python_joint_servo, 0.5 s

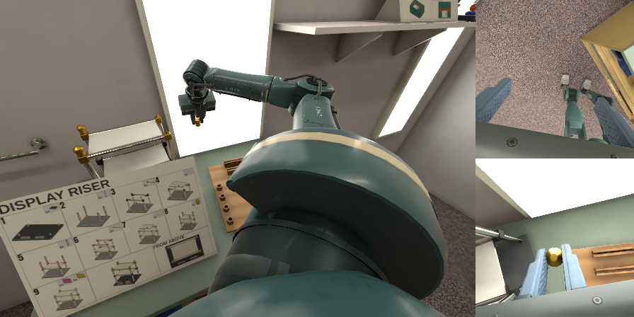R joints 86 84 -81 92 -113 76 51, 479 -581 254, 37 -33 -87, -66 -75 0, 19. L joints 120 68 -108 107 -77 96 -142, 415 339 300, 0 0 -100, 0 -100 0, 110. Torso joints 483. Base. Head -64 38. Camera 67 -78 574, 34 -71 -62, -90 -44 0
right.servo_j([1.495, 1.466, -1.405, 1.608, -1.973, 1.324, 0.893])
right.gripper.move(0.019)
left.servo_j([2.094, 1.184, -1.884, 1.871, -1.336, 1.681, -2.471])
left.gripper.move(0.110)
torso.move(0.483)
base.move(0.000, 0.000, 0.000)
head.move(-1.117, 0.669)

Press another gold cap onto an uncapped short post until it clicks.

right.servo_j([1.629, 1.146, -1.400, 1.334, -1.937, 1.386, 0.695])
right.gripper.move(0.000)
left.servo_j([2.096, 1.183, -1.881, 1.871, -1.333, 1.685, -2.470])
torso.move(0.482)
